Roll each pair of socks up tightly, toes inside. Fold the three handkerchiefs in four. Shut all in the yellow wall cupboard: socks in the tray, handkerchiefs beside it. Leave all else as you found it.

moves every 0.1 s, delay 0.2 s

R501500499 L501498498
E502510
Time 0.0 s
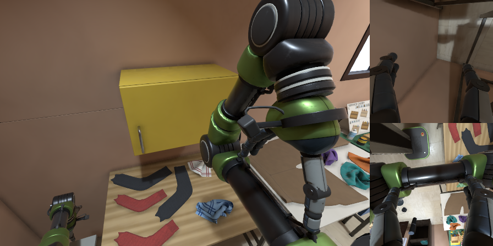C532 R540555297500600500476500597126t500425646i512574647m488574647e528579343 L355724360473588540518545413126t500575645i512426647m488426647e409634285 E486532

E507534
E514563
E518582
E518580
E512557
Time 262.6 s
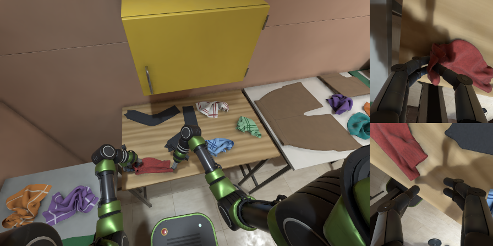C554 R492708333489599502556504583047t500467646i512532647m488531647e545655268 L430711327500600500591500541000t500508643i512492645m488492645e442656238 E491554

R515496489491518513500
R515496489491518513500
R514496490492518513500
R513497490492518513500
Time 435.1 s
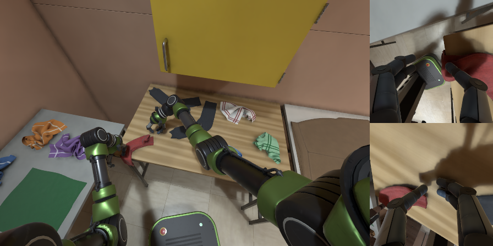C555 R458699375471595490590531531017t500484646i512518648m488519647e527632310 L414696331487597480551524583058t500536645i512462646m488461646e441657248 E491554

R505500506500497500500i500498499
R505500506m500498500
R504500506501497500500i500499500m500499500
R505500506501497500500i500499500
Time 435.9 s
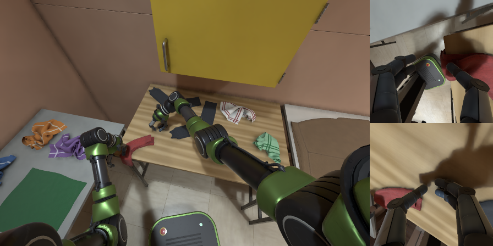C555 R461700380471595489588531536014t500484646i512515647m488514647e526624317 L414696331487597479551524583061t500540645i512462646m488461646e441657248 E491554

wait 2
R501499499
hold
R499494496500501500500
R496486492499502500500
R491481486499503500500
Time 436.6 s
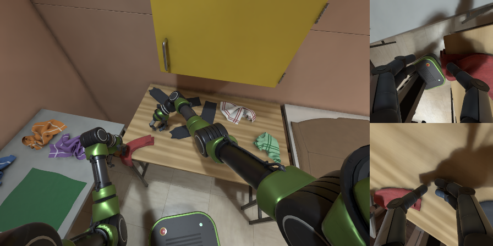C555 R461700380472595489588530536014t500484646i512515646m488515646e525624318 L414696331487597479551524583061t500540645i512462646m488461646e441657248 E491554

R488480482499504500500
R484484476
R481489471
R478493468500501501500
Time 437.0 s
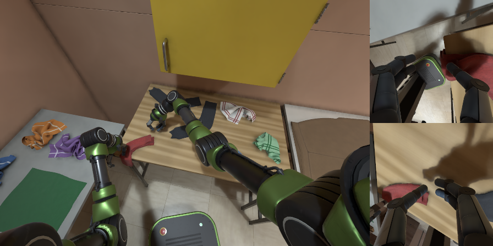C555 R458694376472595489589530533014t500484646i512515647m488515646e526630312 L414696331487597479551524583061t500540645i512462646m488461646e441657248 E491554

R476495467
R478497470
R482499474
R487507481
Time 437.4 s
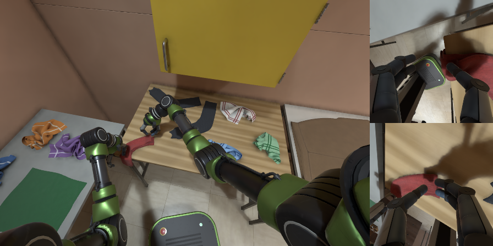C555 R450692366471595490590531532014t500484646i512515647m488515646e526636304 L414697331487597479551524583061t500540645i512462646m488461646e441657248 E491554

R491517487
R495519492
R498514495
hold
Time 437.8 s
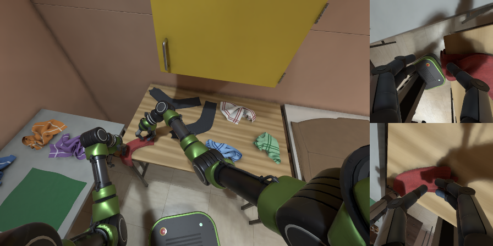C555 R446695360471595489590531532014t500484646i512515647m488515646e525639299 L414697331487597479551524583061t500540645i512462646m488461646e441657248 E491554

hold
hold
hold
hold
hold
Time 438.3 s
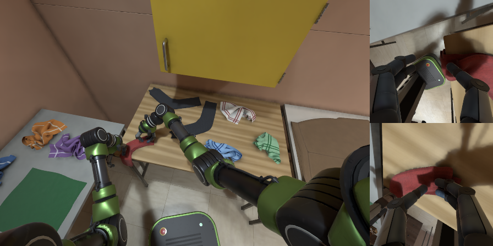C555 R445698360471595489590531532014t500484646i512515647m488515646e524639299 L414697331487597479551524583061t500540645i512462646m488461646e441657248 E491554

R501498500
hold
hold
R501499499
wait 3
R501500499
R501501499
R501502499
R501502499
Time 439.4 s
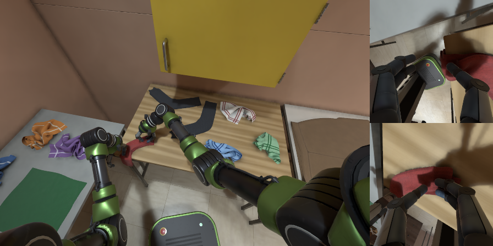C555 R446698360471595489590531532014t500484646i512515647m488515646e524639299 L414697331487597479551524583061t500540645i512462646m488461646e441657248 E491554

R501502499
R501502499
hold
R501501499
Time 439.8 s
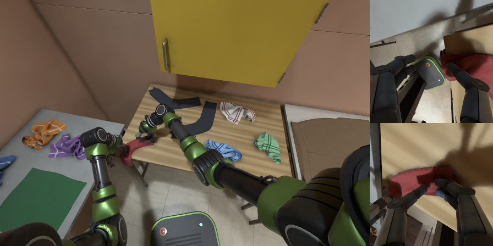C555 R446699360471595489590531532014t500484646i512515647m488515646e524639299 L414697331487597479551524583061t500540645i512462646m488461646e441657248 E491554

hold
R500501499
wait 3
Rm500501501 L503498499501497500500
Ri500501501 L504497498501494499500
Ri500502501 L506496497502491499500
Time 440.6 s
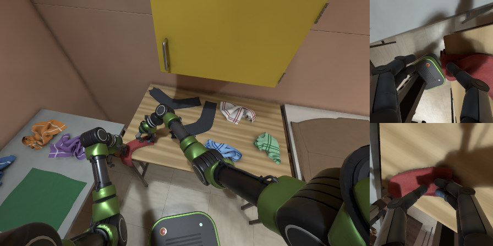C555 R445699360471595490590531532014t500484646i512514646m488515646e524639299 L414697331487597479551524583061t500540645i512462646m488461646e441657248 E491554

L506495496502490499500
L507495496502490499500t500496500i500503500m500503500
L506495496502490499500t500498500i500502500m500502500
Lt500495500i500504500m500504500
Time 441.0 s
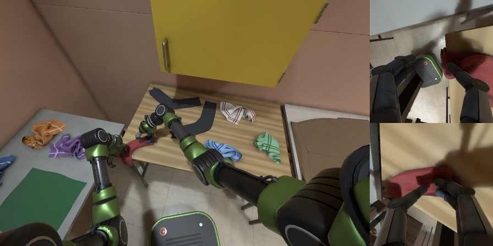C555 R445699360471595490590531532014t500484646i512514646m488514647e524639299 L415696330490598480544522587061t500540645i512462646m488461646e441657247 E491554

Rm500502501 L503498498t500501500i500500501m500501500
hold
Li500499500m500499500
R501501499i500503501
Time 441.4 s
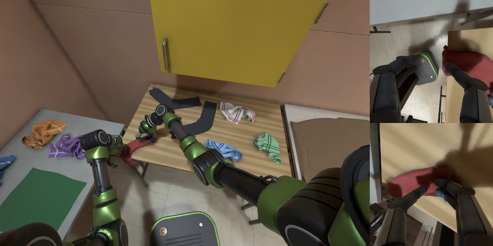C555 R445700358471595490590531531014t500484646i512514646m488515647e523640297 L416695327492598481537520591055t500536645i512464646m488464646e441658243 E491554

hold
Rm500502500
R501501500
R503501502500499500500
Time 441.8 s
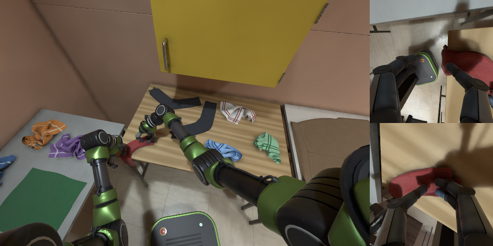C555 R445700358471595490590531531014t500484646i512515647m488515647e523640297 L416695327493598481537520591058t500538645i512463647m488463646e441658243 E491554

R504501504
R505501506500499500500m500502501
R505501507500499500500
R505501507500498500500
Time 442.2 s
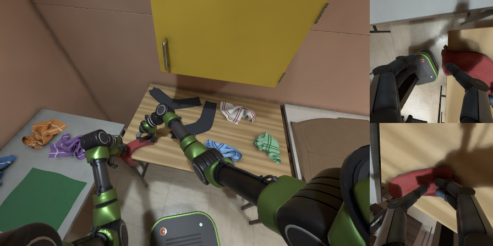C555 R445700358471595490590531532014t500484646i512514646m488515646e523639298 L416695327493598481537520591058t500538645i512463646m488463646e441658243 E491554

R505501507
R506501507i500504501m500503501
R506501507500499500500
R506501507500499500500
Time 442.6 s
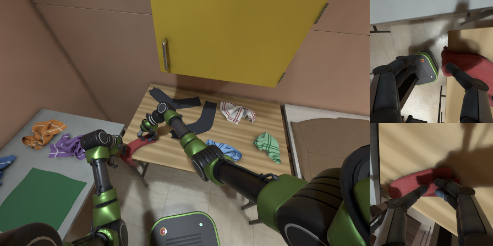C555 R446700361471595489589531533013t500484646i512514646m488514646e523637300 L416695327493598481537520591058t500538645i512463646m488463646e441658243 E491554

R506501507500498500500i500505502m500503502
R506501508
R505501507
R505502507500499500500m500504501
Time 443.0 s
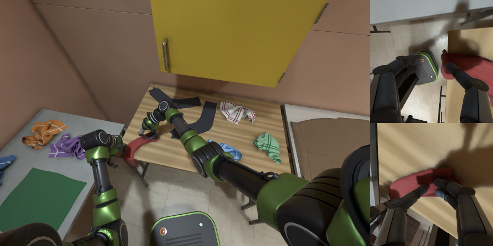C555 R448700363471595489589531534013t500484646i512514646m488514646e522635302 L416695327493598481537520591058t500538645i512463646m488463646e441658243 E491554

R505501507
R506501507500498500500
R506501507
R506501507i500505502
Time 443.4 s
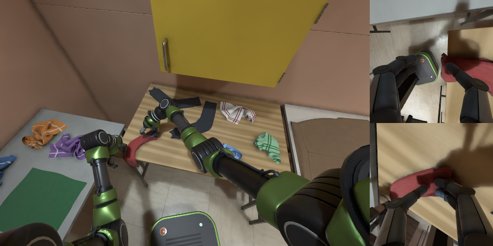C555 R449700366471595488588531535014t500484646i512514646m488514647e522633305 L416695327493598481537520591058t500538645i512463646m488463646e441658243 E491554

R506501507500499500500m500504502
R506501507m500504501
R506501507500498500500
R506501507i500505501
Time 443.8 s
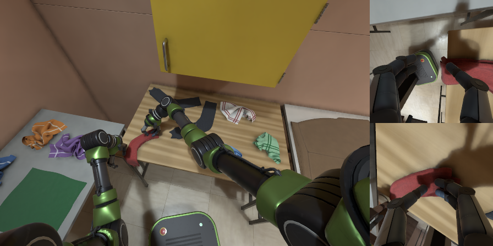C555 R450700369471595488587531537014t500484646i512514647m488515647e522630308 L416695327493598481537520591058t500538645i512463646m488463646e441658243 E491554

R505501506
R504501504
Ri500505502
hold
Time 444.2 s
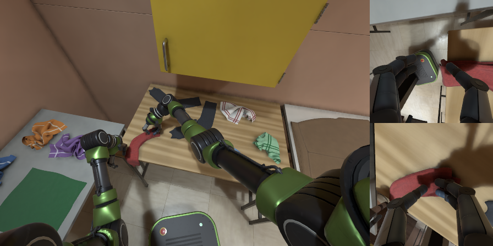C555 R452700371471595487587531538014t500484646i512515646m488515646e521626312 L416695327493598481537520591058t500538645i512463646m488463646e441658243 E491554

Ri500505502
Rm500504502
hold
hold
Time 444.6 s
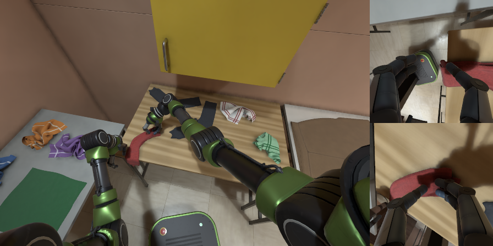C555 R452700372471595487587531538014t500484646i512515647m488515646e521626312 L416695327493598481537520591058t500538645i512463646m488463646e441658243 E491554

hold
hold
Rm500504501
hold
